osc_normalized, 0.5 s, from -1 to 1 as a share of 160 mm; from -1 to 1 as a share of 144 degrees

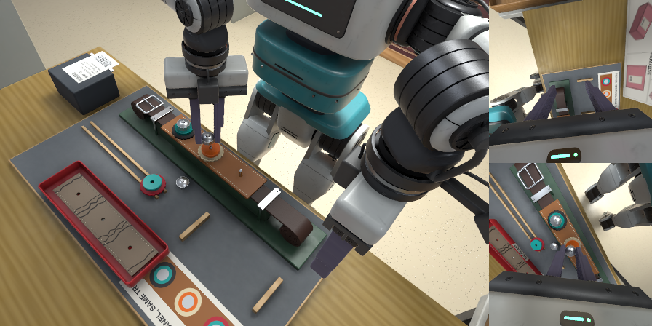R 405 -2 128, 0 -1 -100, -76 65 0, 25. L 469 309 202, 0 0 -100, 100 -3 0, 74. Base. Camera 703 304 602, -50 -35 -79, -65 76 7

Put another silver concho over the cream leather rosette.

[-0.022, 0.025, -0.053, 0.001, 0.001, 0.011, 0.70, 0.000, 0.000, 0.000, 0.000, 0.000, 0.000, -0.16, 0.000, 0.000, 0.000]
